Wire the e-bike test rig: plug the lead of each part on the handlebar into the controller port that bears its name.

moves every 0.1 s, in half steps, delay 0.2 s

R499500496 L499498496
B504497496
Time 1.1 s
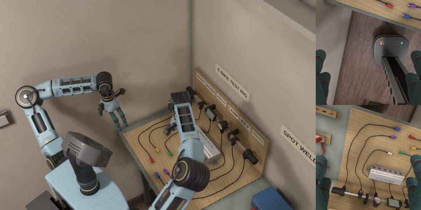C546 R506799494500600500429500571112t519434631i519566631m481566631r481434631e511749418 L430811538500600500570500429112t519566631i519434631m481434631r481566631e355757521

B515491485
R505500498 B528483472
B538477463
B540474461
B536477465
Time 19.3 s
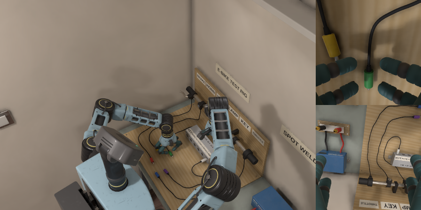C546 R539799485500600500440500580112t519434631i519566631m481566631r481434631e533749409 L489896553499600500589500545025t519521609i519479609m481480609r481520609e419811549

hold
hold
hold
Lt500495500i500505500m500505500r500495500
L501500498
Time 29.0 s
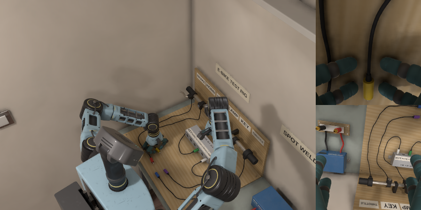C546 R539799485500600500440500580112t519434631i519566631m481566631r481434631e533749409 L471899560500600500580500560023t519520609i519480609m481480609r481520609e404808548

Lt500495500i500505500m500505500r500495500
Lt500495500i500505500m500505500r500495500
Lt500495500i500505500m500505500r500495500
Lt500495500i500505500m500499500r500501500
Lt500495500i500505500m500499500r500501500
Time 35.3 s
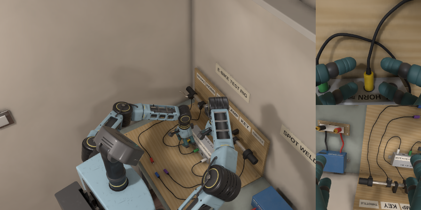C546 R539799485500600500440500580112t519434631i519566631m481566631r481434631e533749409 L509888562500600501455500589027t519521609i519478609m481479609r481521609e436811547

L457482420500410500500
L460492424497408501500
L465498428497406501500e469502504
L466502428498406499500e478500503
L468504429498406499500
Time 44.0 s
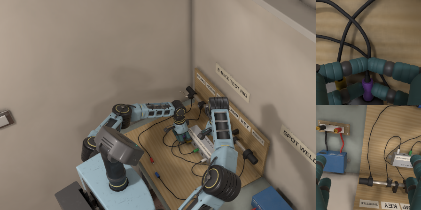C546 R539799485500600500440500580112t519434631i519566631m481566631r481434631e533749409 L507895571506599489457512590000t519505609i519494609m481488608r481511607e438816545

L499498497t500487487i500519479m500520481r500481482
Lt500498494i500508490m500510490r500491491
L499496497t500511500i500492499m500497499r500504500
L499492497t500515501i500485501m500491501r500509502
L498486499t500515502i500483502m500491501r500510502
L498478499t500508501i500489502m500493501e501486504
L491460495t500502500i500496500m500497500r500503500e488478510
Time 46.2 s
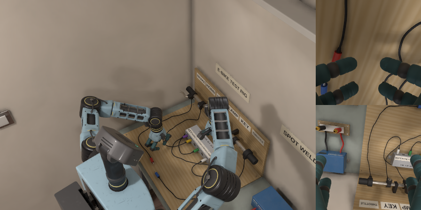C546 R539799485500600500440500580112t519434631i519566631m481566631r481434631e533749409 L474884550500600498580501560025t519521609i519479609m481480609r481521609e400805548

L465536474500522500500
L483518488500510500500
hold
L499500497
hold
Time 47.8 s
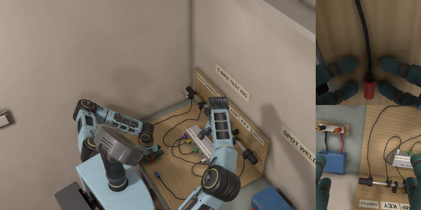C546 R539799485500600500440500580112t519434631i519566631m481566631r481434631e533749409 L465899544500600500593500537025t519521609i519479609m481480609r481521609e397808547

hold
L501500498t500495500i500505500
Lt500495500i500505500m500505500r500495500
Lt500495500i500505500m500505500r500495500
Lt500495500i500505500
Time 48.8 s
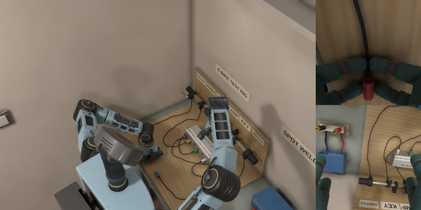C546 R539799485500600500440500580112t519434631i519566631m481566631r481434631e533749409 L465899544500600500593500537000t519507609i519491609m481486609r481515609e398808547

Lt500497497i500505496m500505497r500495497
Lt500491491i500515487m500515489r500485489
Lt500486485i500522477m500522480r500478480
L501496498t500485484i500523475m500522478r500478478
L508478495500494500500t500485486r500479480
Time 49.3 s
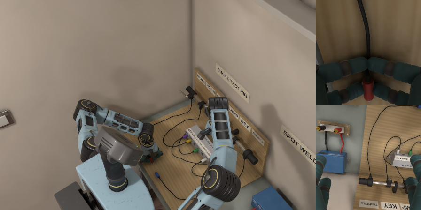C546 R539799485500600500440500580112t519434631i519566631m481566631r481434631e533749409 L465899544500600500593500537000t519505608i519493609m481488608r481512607e398808547

L522458493500484500500i500521477
L545444489500462500500
L563444485500438500500
L575454480500420500500e563500514
L577464481500412500500
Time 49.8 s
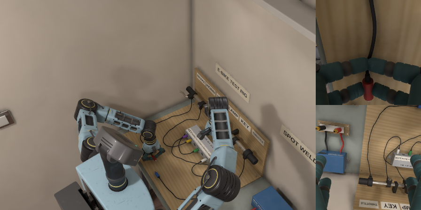C546 R539799485500600500440500580112t519434631i519566631m481566631r481434631e533749409 L471891543500600500585500553000t519505608i519494609m481489608r481511607e401807548

L576472483500412500500
L574478484501412498500
L574484484501412498500
L574488484501412498500
L576492485500412500500
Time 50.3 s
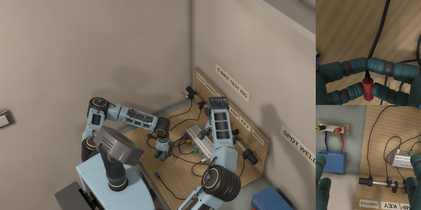C546 R539799485500600500440500580112t519434631i519566631m481566631r481434631e533749409 L487886540500600500535500594000t519505608i519494609m481489608r481511607e415809549

L578494486500412500500
L586500485501410498500
L594508487501414498500e592516480
L597522491501436498500
L593538496501462498500m500521479
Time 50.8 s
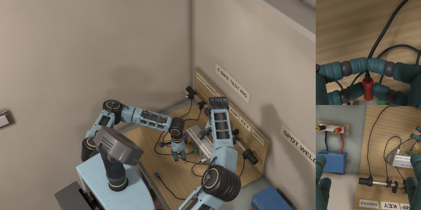C546 R539799485500600500440500580112t519434631i519566631m481566631r481434631e533749409 L505885537500600500470500595000t519505608i519494609m481489608r481511607e431813547

L570548500503484499500
L544548501
L518534502
L506516502
hold
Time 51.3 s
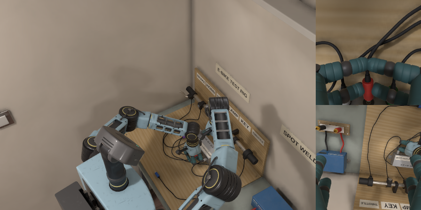C546 R539799485500600500440500580112t519434631i519566631m481566631r481434631e533749409 L519894537499600500454500589000t519505608i519494609m481489608r481511607e446817541

hold
hold
L505500504500502500500
L512498509500506500500
L516498510
L516498508
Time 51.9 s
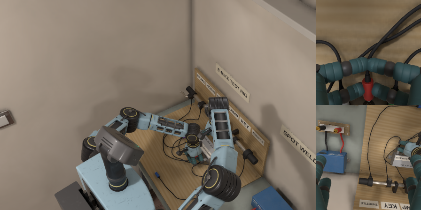C546 R539799485500600500440500580112t519434631i519566631m481566631r481434631e533749409 L520895537500600500455500589000t519505608i519494609m481489608r481511607e447818540

L516500508
L518500509
L520500509
L521500512
L519500511
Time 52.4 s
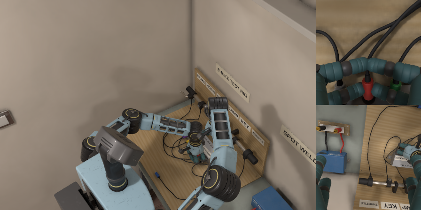C546 R539798485500600500440500580112t519434631i519566631m481566631r481434631e533749409 L523895539500600500457500590000t519505608i519494609m481489608r481511607e450818538

L516500508
hold
hold
hold
L504500501
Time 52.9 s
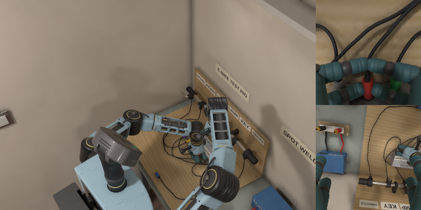C546 R538798485500600500440500580112t519434631i519566631m481566631r481434631e533749409 L524895540501600500457500590000t519505608i519494609m481489608r481511607e451818537

L495500496
L493500495i500521476
hold
hold
hold
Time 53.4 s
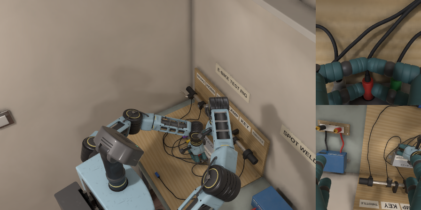C546 R540799485500600500440500580112t519434631i519566631m481566631r481434631e533749409 L524895540501600500457500590000t519505608i519494609m481489608r481511607e450818539

hold
L499500497
L501500498t500492491i500514484m500516486r500485487
L501498498t500505498i500499495m500503496r500498497
L500494500t500514501i500487500m500492501r500508502
L498488499t500516503i500484502m500491502r500510502
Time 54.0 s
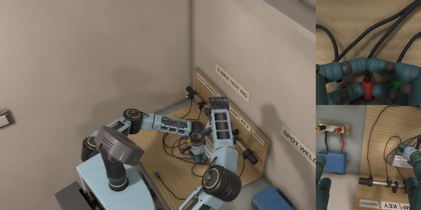C546 R539799485500600500440500580112t519434631i519566631m481566631r481434631e533749409 L524895540500600500457500590000t519505607i519494608m481488608r481511607e450818538

L498478499t500513503i500485503m500490502r500510502
L489460494t500505501i500493501m500495501r500505501
L479444486500496500500i500498500m500499500r500501500
L453442470500472500500t500499500i500501500e455472530
L430450458500444500500
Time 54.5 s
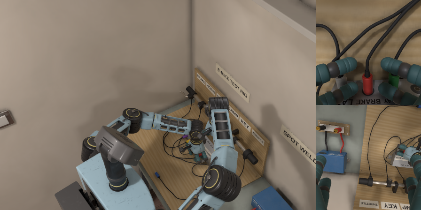C546 R539799485500600500440500580112t519434631i519566631m481566631r481434631e533749409 L523890539500600500457500590027t519522609i519478609m481479609r481522609e448816540

L416468450499422502500
L416480450497414501500
L421492454497410501500
L426498456497410501500
L428502457497408501500
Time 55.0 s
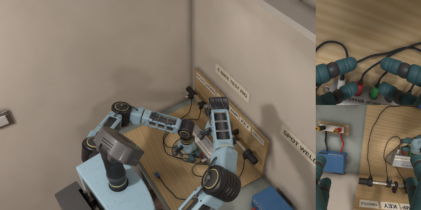C546 R539799485500600500440500580112t519434631i519566631m481566631r481434631e533749409 L509882531500600501422500562025t519521609i519480609m481479609r481521609e433813547

L430504458499410502500e449500507
L428506457499410502500
L426510456500410500500
L422518452498410499500
L420524452498414499500
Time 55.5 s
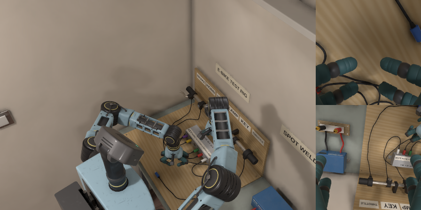C546 R539799485500600500440500580112t519434631i519566631m481566631r481434631e533749409 L493883523500600501400500500025t519521609i519480609m481479609r481521609e421814548

L425536454499432502500
L437546462499454502500
L460538475
L481520487
hold
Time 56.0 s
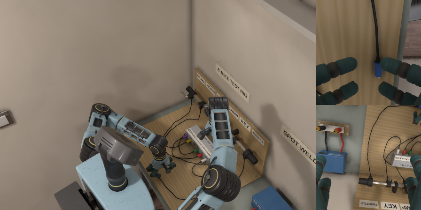C546 R539799485500600500440500580112t519434631i519566631m481566631r481434631e533749409 L478890514500600500413500451025t519521609i519480609m481479609r481521609e411817547

hold
L499498497500500500500
L499500497
L499512497500498500500
L499526497
L499534497
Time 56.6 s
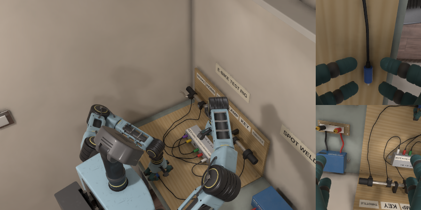C546 R539799485500600500440500580112t519434631i519566631m481566631r481434631e533749409 L477892513500600500414500449025t519521609i519480609m481479609r481521609e411817547

L499532497
L499526497
L501518498
hold
L499504497
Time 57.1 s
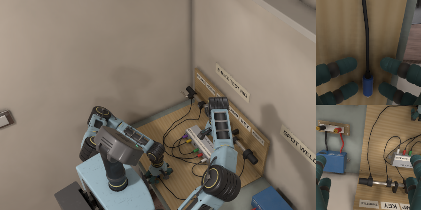C546 R539799485500600500440500580112t519434631i519566631m481566631r481434631e533749409 L477898513500600500414500449025t519521609i519480609m481479609r481521609e412820546

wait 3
Lt500495500i500505500m500505500r500495500
hold
Lt500495500i500505500m500505500r500495500
Lt500495500i500505500m500505500r500495500
L501500498t500495500i500505500m500505500r500495500
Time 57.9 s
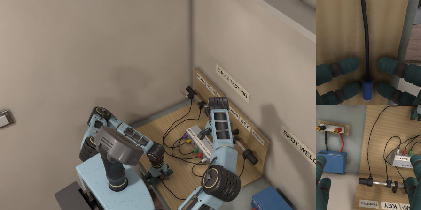C546 R539799485500600500440500580112t519434631i519566631m481566631r481434631e533749409 L476899513500600500414500449017t519516609i519483609m481483609r481517609e412820546

Lt500495500i500505500m500505500r500495500
Lt500495500i500505500m500499500r500501500
Lt500495500i500505500m500499500r500501500
Lt500495500i500505500
Lt500495500i500505500
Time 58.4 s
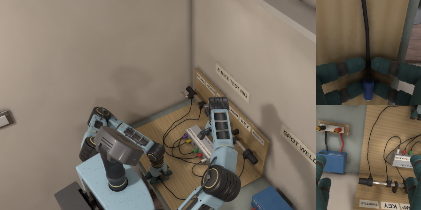C546 R539799485500600500440500580112t519434631i519566631m481566631r481434631e533749409 L477899513500600500414500449003t519509609i519490609m481486609r481514609e412820546

Lt500495500i500505500
Lt500497497i500505496m500505497r500495497
Lt500490491i500515487m500516489r500485489
Lt500485485i500522477m500522480r500478480
L500496500t500484484i500523475m500523478r500478478
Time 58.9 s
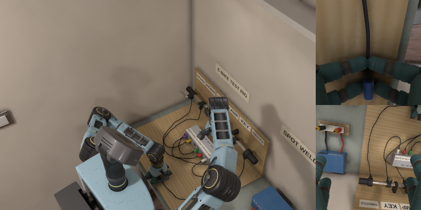C546 R539799485500600500440500580112t519434631i519566631m481566631r481434631e533749409 L477899513500600500414500449000t519506610i519492610m481487609r481513608e412820546

L505476508500508500500m500522478
L514454520500520500500r500479479e505474510
L529442538500548500500
L542442554500572500500
L550454563500590500500
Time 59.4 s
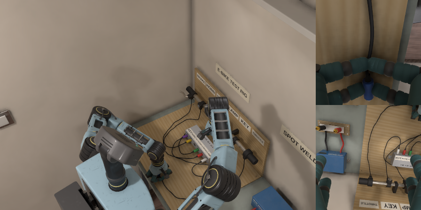C546 R539799485500600500440500580112t519434631i519566631m481566631r481434631e533749409 L478895515500600500411500455000t519505609i519494609m481489608r481511607e412817547

L551464565500596500500
L550474563500598500500
L550480563503598499500
L550486561503598499500e542486502
L551490563503598499500
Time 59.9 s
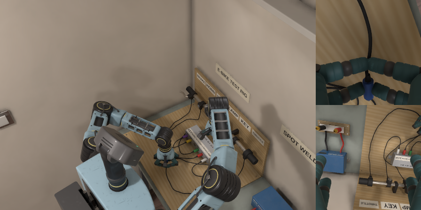C546 R539799485500600500440500580112t519434631i519566631m481566631r481434631e533749409 L488886529500600499402500519000t519505609i519494609m481489608r481511607e418813549

L556496567500598500500
L561502571501596498500
L569518574501578498500
L571536575503556499500
L558548557503530499500
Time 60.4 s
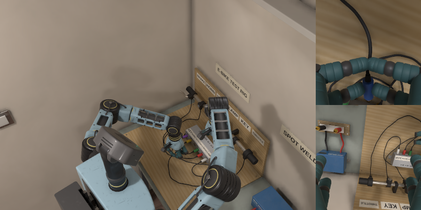C546 R539799485500600500440500580112t519434631i519566631m481566631r481434631e533749409 L501885543500600499438501579000t519505608i519494609m481489608r481511607e428812548

L538552535
L517538512
hold
L499506497
hold
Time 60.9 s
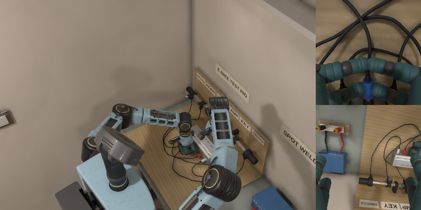C546 R539799485500600500440500580112t519434631i519566631m481566631r481434631e533749409 L511894553500600499454501589000t519505608i519494609m481489608r481511607e438816544

hold
hold
L508498503500502500500
L514498507500504500500
L518498509
